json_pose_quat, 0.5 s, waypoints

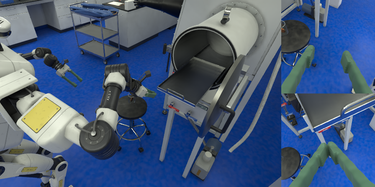R 572 -576 1157, 72 -22 -66, -31 -95 -2, 0. L 507 77 957, 27 -74 -61, -94 -34 0, 58. Camera -61 -966 1788, 61 46 -65, 62 -78 3
{"right": {"position": [0.572, -0.576, 1.157], "rotation": [0.055, 0.898, -0.150, 0.409], "gripper": 0.000}, "left": {"position": [0.507, 0.077, 0.957], "rotation": [0.251, 0.736, -0.515, 0.361], "gripper": 0.058}}

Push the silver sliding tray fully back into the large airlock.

{"right": {"position": [0.591, -0.666, 1.168], "rotation": [0.092, 0.887, -0.202, 0.406]}, "left": {"position": [0.508, 0.077, 0.957], "gripper": 0.059}}
